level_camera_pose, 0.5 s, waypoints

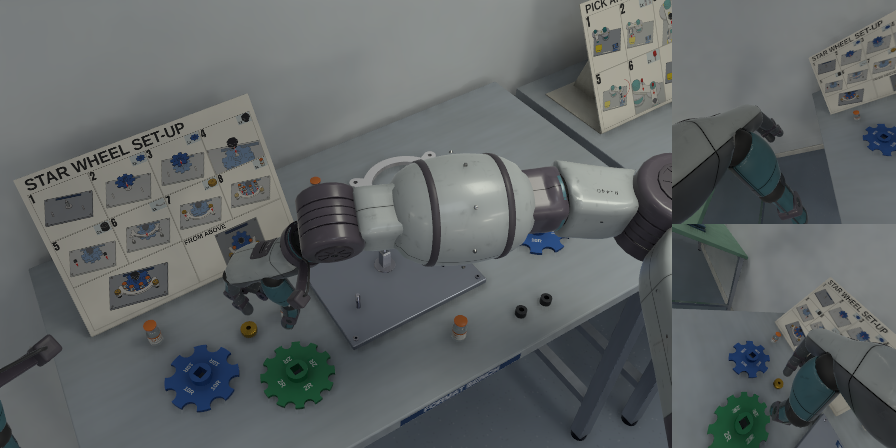R -156 813 589, 1 100 0, -92 1 39, 31, tips 21 23 153, 22 93 155, 8 54 93. L -406 631 310, -1 100 0, 75 0 -66, 119, tips 22 14 152, 30 -130 154, 6 -130 154. Camera 946, -4 72 69, 100 6 0
R461703397501600500408501539031t500500500i500500500m500500500 L398658328499600500575500434119t500500500i500500500m500500500

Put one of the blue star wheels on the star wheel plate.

R433719389501600501411500545032t500500501
